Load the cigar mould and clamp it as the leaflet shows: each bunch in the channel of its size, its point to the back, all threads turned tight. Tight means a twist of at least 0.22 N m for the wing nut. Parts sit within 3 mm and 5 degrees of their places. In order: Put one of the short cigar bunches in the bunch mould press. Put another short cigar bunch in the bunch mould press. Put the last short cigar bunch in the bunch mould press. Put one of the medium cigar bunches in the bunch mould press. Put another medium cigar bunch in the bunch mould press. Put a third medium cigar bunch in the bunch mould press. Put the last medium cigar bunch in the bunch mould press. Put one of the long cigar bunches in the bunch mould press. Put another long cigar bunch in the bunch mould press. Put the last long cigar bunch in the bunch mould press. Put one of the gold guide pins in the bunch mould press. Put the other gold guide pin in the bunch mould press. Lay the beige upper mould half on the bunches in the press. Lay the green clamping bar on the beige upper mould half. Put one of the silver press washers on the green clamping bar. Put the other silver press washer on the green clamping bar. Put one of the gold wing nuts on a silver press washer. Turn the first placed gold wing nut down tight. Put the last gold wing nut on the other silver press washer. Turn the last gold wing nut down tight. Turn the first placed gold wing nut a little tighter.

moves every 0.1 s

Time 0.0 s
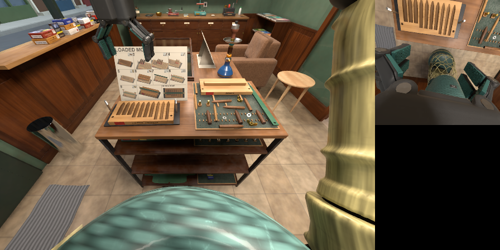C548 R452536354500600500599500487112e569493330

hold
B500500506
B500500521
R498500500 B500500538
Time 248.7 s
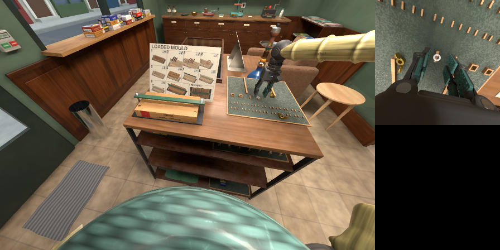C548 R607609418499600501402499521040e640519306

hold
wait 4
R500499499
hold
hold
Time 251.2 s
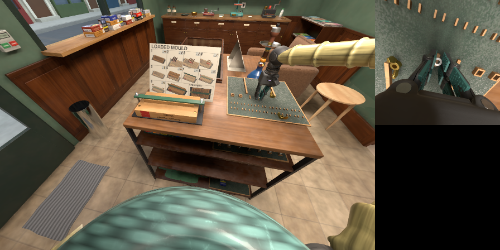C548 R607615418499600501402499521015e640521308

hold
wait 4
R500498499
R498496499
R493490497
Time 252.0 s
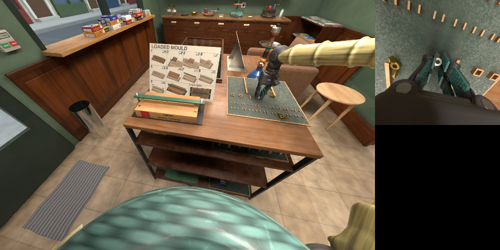C548 R606614418499600501402499521015e640521308

R485483494
R473475489
R460469483
R450465479
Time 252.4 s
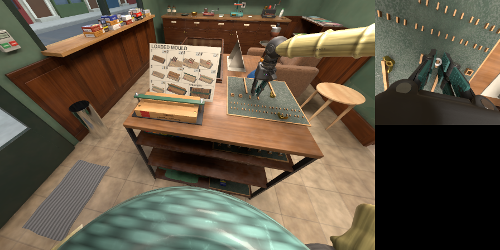C548 R593603412499600501402499521015e638514305

R444465477
R442470475
R441477475
R441485475
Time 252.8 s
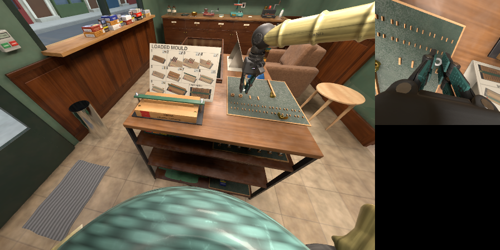C548 R571592402500600501402500521015e631503303

R440491475499500500500
R440496475
R440499475
R441500475
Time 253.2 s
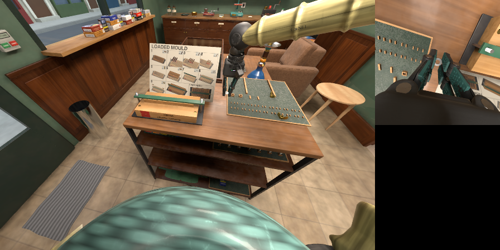C548 R542590390501600500402501521015e620495306

R441500475
R443500476
R446500477
R455501481
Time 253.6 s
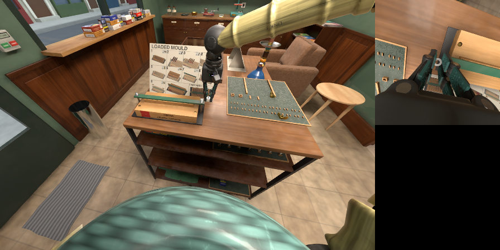C548 R521590381501600500402501521015e607488310

R466503486
R480503492
R491502496
R497500499
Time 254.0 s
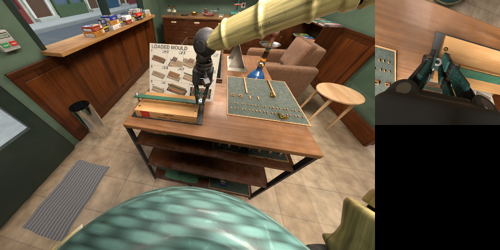C548 R511591377500600500402500521015e600486312

hold
hold
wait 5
R501501502
R502501506
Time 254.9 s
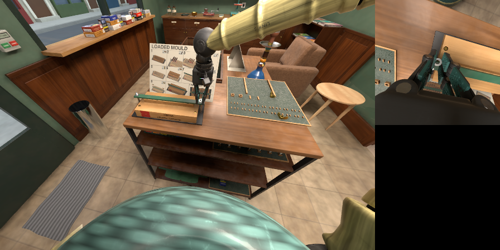C548 R511591377500600500402500521015e600486312

R504502511
R505504514
R505505513
R504505511
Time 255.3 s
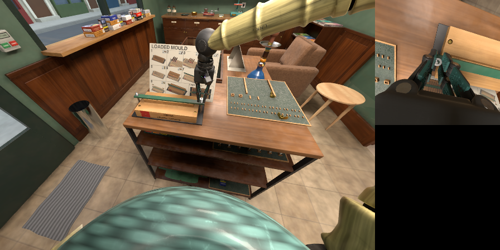C548 R513593383500600500402500521015e601489314

R502504506
R501502502
hold
R500500500
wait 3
R500500500
